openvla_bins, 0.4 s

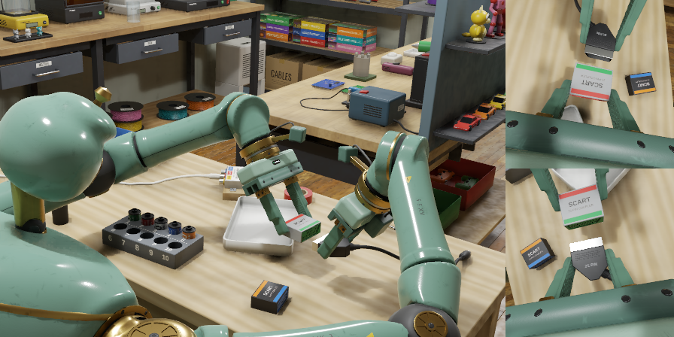R 138 126 1111, -39 67 63, 68 -25 69, 46. L 72 93 1171, 42 90 -9, -69 26 -68, 54. Camera 1451, 3 -93 -38

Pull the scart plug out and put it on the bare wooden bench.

127 167 143 135 125 136 83 106 114 178 127 122 123 103
